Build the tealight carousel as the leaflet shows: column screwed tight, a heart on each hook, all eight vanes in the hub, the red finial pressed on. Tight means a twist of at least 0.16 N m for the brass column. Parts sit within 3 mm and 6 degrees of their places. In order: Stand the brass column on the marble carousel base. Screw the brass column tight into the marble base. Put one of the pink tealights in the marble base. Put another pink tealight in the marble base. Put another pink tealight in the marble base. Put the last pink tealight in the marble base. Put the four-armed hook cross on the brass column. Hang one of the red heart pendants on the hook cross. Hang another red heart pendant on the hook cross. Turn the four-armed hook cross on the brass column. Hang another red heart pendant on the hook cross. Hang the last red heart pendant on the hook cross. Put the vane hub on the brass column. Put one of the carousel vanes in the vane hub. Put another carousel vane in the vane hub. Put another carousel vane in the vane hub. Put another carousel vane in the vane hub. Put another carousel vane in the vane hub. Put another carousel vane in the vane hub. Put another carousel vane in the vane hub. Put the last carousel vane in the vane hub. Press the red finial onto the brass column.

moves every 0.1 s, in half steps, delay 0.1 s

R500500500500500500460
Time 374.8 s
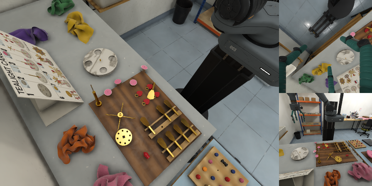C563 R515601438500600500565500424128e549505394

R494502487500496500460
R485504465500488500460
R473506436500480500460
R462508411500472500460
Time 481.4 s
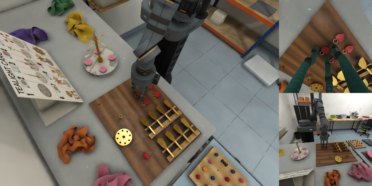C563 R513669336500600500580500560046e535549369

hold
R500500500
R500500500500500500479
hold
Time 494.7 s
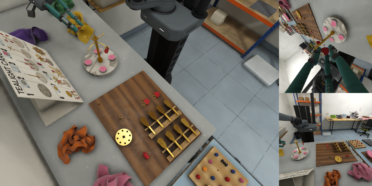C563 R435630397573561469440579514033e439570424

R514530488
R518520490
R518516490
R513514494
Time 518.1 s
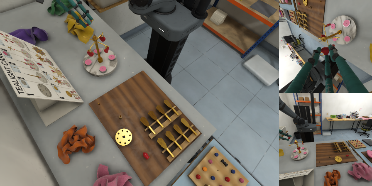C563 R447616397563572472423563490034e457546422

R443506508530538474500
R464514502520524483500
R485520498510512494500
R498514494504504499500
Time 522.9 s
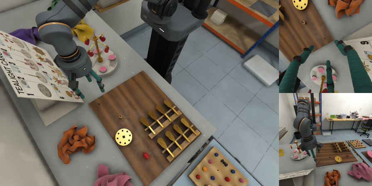C563 R459648325510599495437502422087e492555368

R527518458503474516500
R517512471501484510500
R507506486501492504500
hold
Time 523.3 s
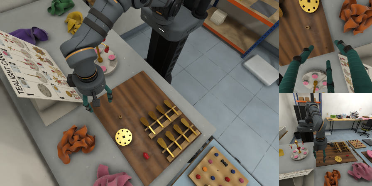C563 R466653315499600499455498411087e501558360

hold
hold
B500501500
B500509500
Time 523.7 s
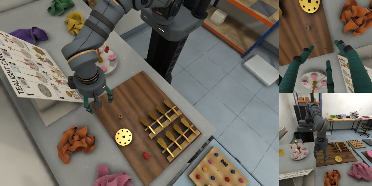C563 R466653314498600499457498410087e501558360

B500522500
B500536500
B501548500
B501555501
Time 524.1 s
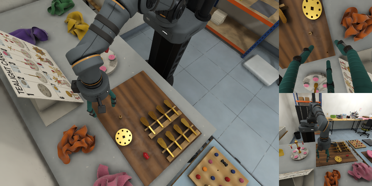C563 R472653308499600498456498410087e507558353

B501557501
B501554500
R498500501 B500547500
B501536500
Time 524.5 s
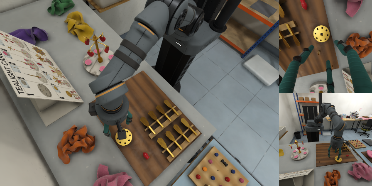C563 R490653287498600499457498410087e526558331

B501523500
hold
hold
hold
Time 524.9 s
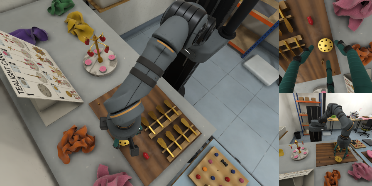C563 R496653280498600499457499410087e530558326

hold
hold
hold
hold
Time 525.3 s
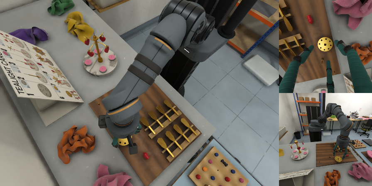C563 R495653281499600499457498410087e530558326

hold
hold
R501510502500486500500
R503520503500472500500
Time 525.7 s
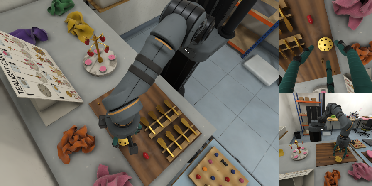C563 R495653281499600499458498409087e530558326

R503532503501468502500
R501538502501470502500
R501536502500480500500
R497524500498492501500
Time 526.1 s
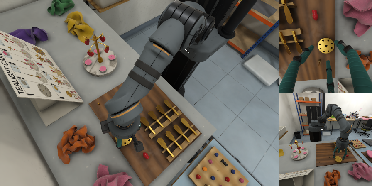C563 R496659281498600499478499403087e529560325

R500512500
R503504500500500500500
R500500500
hold
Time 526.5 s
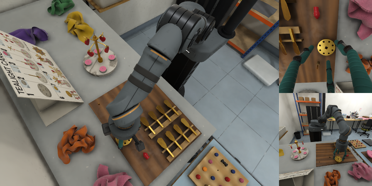C563 R496663281498600499481498402087e529561325

hold
hold
R499514493502500499500
R498528489502500496500
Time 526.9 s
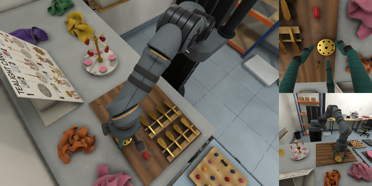C563 R496663281498600499481498402087e529561325

R498534491
R497528497
R500514500500500500500
hold
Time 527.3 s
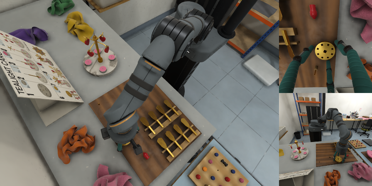C563 R495669280500600500481500402087e526567322

R500502500
R500500500500500500478
hold
hold
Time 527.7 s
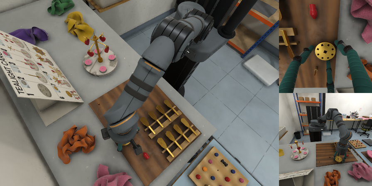C563 R495670280500600500481500402085e526567322

hold
hold
hold
hold
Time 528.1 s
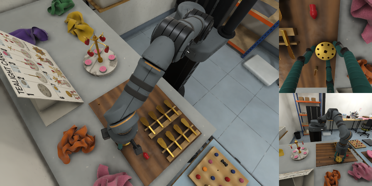C563 R495670280500600500481500402073e526567322

hold
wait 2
R497484508500502500500
R489464521500504500500
R477450544500508500500
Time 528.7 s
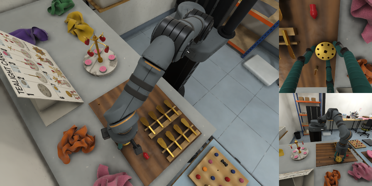C563 R495668280500600500481500402073e526566323

R464442569500514500500
R456436584500516500500
R454434591502518499500
R453432592503518497500
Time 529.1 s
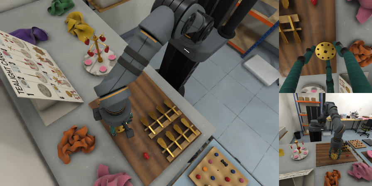C563 R488656294499600499472499404073e525554333

R453430592502518499500
R453432592502518499500
R453432592503518500500
R453432592502518499500
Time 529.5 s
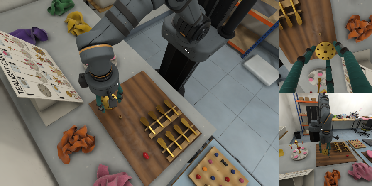C563 R477641314500600499459499409073e522544347

R453432592503518497500
R452432590502518499500
R452434590502518499500
R456436595502520499500
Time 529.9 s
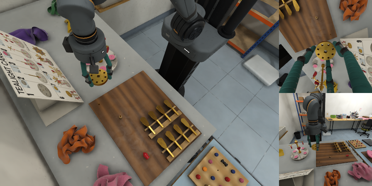C563 R465624336500600499445499416073e518536363

R460442599502520499500
R470454609502518499500
R484468612502518499500
R497482612500518500500
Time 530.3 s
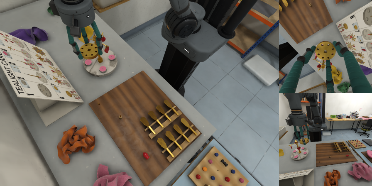C563 R458613356500600500435500424073e515534372

R505494605501516502500
R507506587503514500500e510496526
R506512564502510499500
R503522537
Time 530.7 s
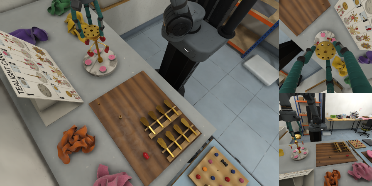C563 R458611379500600499426499432073e518531381

R500524516503502500500
R500516503
hold
hold
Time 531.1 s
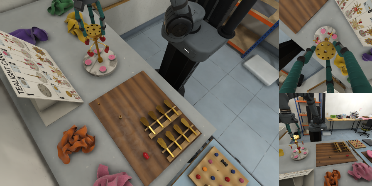C563 R459616384500600500425500434073e517531383

hold
R497510503500502500500
R493520504500504500500
R495522504
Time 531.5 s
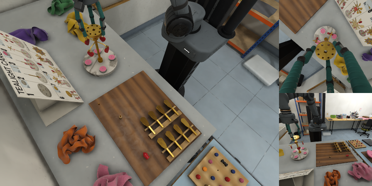C563 R458617384500600500424500435073e517532383

R498518501
R502510499
hold
hold
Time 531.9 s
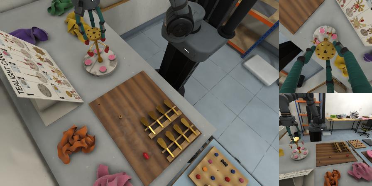C563 R458621385500600500424500435073e516532383

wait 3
R498500501
R498502501
R499504498
R500508500
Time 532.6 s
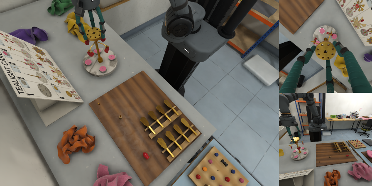C563 R458621385500600500424500436073e515533383

R500500500
hold
hold
hold
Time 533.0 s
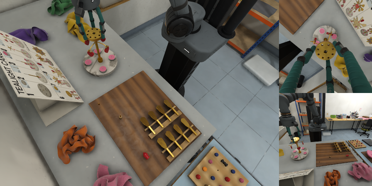C563 R458621385500600500424500436073e515533383

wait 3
R499496498
R500494497500498500500
hold
hold
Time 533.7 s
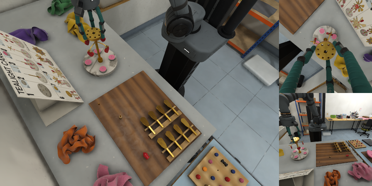C563 R457621385500600500424500435073e515533383

R500504500
R500508500
R500508500
R500500500
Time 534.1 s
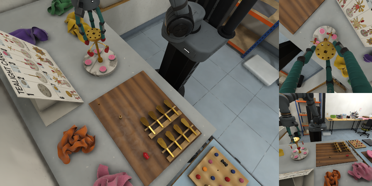C563 R458621385500600500424500435073e515533383

hold
hold
R500498500
hold
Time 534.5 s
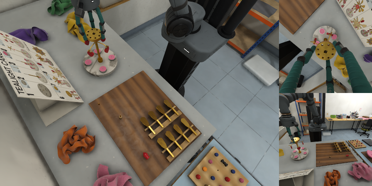C563 R458621385500600500424500435073e515533382

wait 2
R500502500
hold
R500504500
R500506500
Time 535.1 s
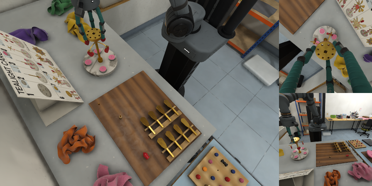C563 R457621385500600500424500435073e515533382

hold
R500504500
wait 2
R501504502
hold
R500504497
hold
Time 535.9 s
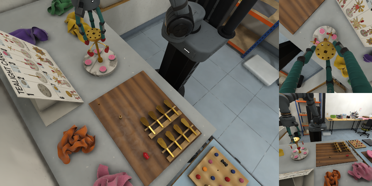C563 R458621385500600500424500435073e515533383

hold
R499504498
R496504498
R497504500
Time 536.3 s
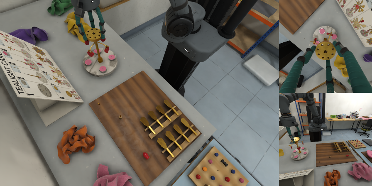C563 R457621384500600500424501435073e515533382

R498504501
R500504503
R500504503
R501504504
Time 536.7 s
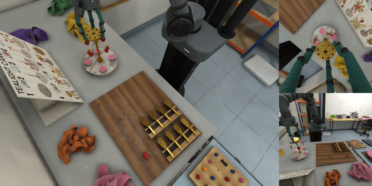C563 R457621385500600500424500435073e515533383

R503504503
R503504503
R504504502
R504504499
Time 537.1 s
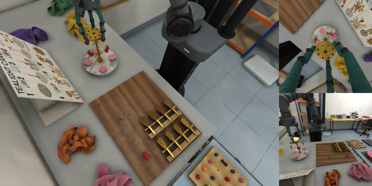C563 R458621385500600500424500435073e515533383

hold
R503504497
R503504495
R502504493
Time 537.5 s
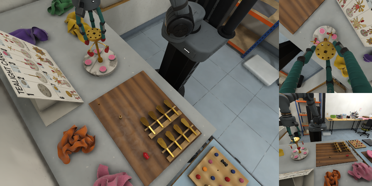C563 R458621385500600500424500435073e516532382

hold
R498504494
R496504495
R495504497
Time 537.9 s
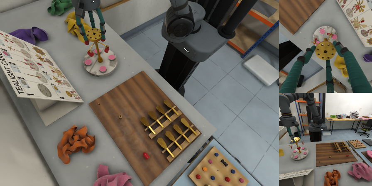C563 R458621384500600501424501435073e516533382

R495504497
R494504500
R494504502
R494504502
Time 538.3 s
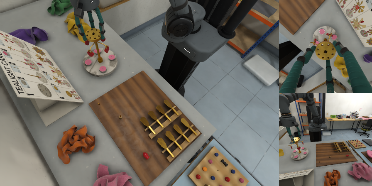C563 R457621384500600500424501435073e515533382

R495504504
hold
R495504507
R497504508
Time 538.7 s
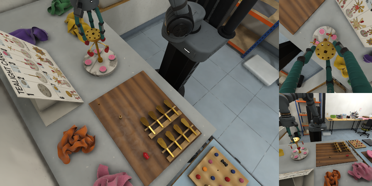C563 R457621384501600500424501435073e514533383

R496502511
hold
R496504514
R498504515
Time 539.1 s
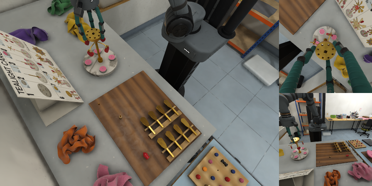C563 R457621384501600499424500435073e514533383

R499504517
R499504514
R498504510
R500504506503502500500
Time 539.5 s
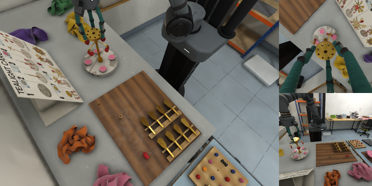C563 R457621385500600499424500435073e515533383

R498504504
R501504504
R500502503
R501504502
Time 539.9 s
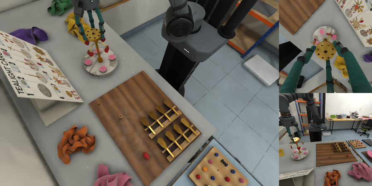C563 R457621384500600499424500436073e515533383

R500504500
hold
R499504498
R502504499
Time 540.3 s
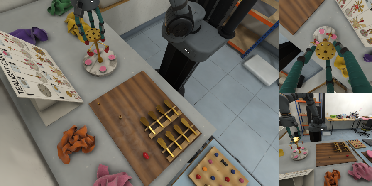C563 R457621384500600500423500436073e515533383

R501504502
R504504502
hold
R504504499
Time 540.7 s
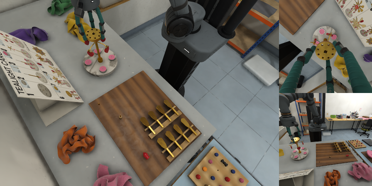C563 R457621384500600500424500436073e515533382

R507504499
hold
R506504498
R505504496
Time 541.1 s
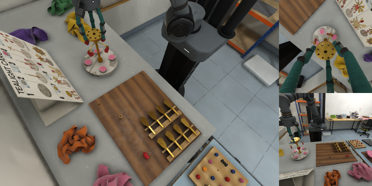C563 R458621384500600500424500435073e516532382

R503504495
hold
R502504493
R499504490
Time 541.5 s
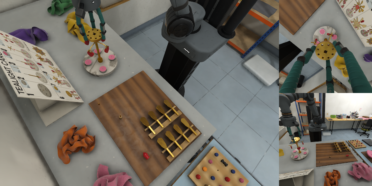C563 R458621384500600501424500436073e516532382

hold
R499504490
R498504489
R497504487
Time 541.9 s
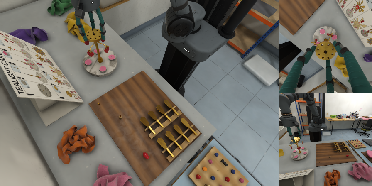C563 R458621383500600501423501436073e516533382

R497504487
R495504488
R499500498500500500500
hold
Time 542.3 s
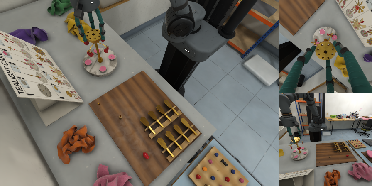C563 R458621383501600501423501436073e515533381

hold
hold
hold
hold
